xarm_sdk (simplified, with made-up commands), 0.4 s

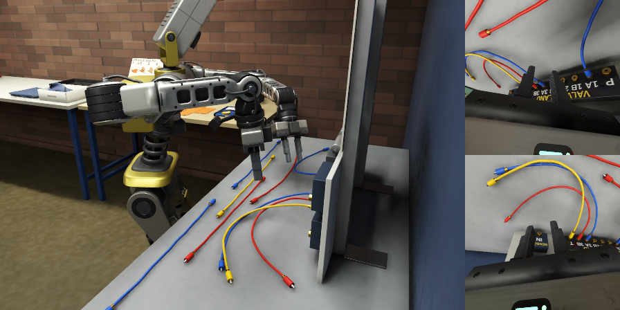R 313 -430 207, 14 0 -99, 0 100 0, 28. L 450 -129 119, 13 -46 -88, 96 29 -1, 28. Base. Camera 264 -1227 569, -1 93 -37, 100 1 -1
right.set_servo_cartesian([312.6, -430.2, 207.1, -180.0, 8.2, -180.0])
right.set_gripper_position(220)
left.set_servo_cartesian([450.1, -129.5, 118.8, -179.2, 28.8, 107.3])
left.set_gripper_position(217)
base.move(0.0, 0.0, 0.0)

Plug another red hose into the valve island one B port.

right.set_servo_cartesian([312.4, -430.1, 207.2, -180.0, 8.2, -180.0])
left.set_servo_cartesian([411.9, -151.3, 115.0, -179.6, 29.2, 89.4])
base.move(-0.1, 0.0, 0.0)
